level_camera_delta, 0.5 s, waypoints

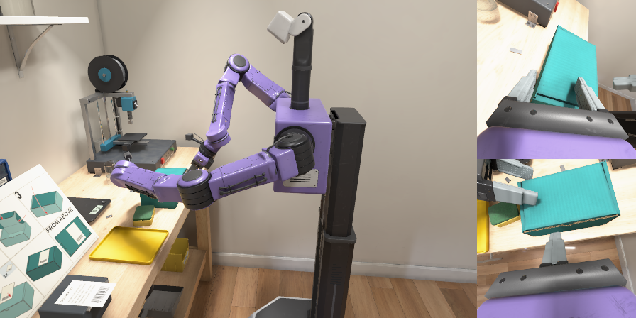R -205 563 1226, -60 80 7, 11 0 99, 0. L -352 581 1197, 14 56 82, 97 -23 0, 77. Base. Camera 670, 0 37 93, 100 1 0

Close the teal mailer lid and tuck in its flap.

R500500500 L501504499501506508499 B500500500
